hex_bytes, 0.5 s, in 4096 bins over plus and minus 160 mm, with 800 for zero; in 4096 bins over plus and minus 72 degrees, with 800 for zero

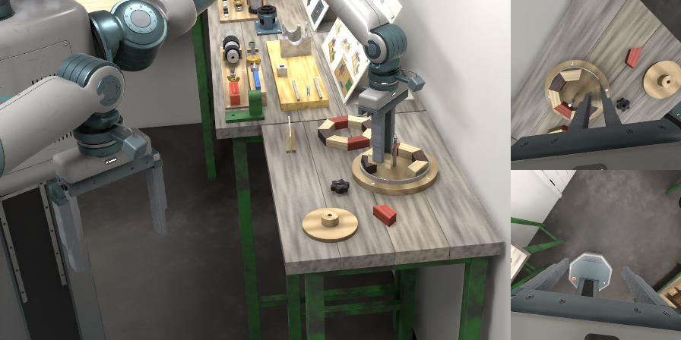R -244 680 957, 0 100 0, -81 0 -59, 128. L 227 880 1528, 0 100 0, -63 0 -78, 25. Base. Camera 1760, -3 51 86, 100 6 0

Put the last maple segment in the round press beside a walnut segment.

8008008008008008000007E77F98B6800800800FFF800800800
